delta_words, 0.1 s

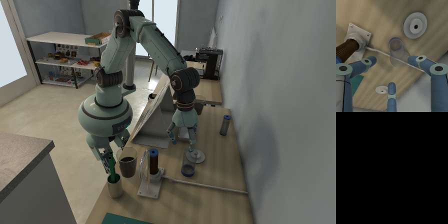R 95 499 561, 11 99 -9, 98 -12 -17, 69, tips 0 -42 147, 37 22 147, -37 21 147. Base. Camera 1523, 3 54 84, 100 -5 0

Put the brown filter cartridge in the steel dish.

R left 34 up 7 near 4 tipnear 2 cw 8 tipright 10 open 1t500500500i500500500m500500500 B500500500
